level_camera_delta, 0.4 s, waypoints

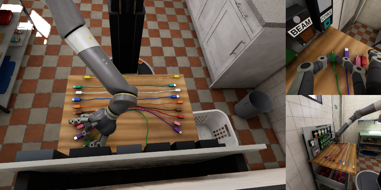R -152 739 160, -53 74 -42, -61 0 79, 10, tips 0 -18 175, 30 110 169, 0 15 177, -30 121 160. Camera 1565, 10 88 47, 99 -11 0

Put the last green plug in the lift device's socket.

R523441503498500499490t500511496i500489506m500485495r500487509
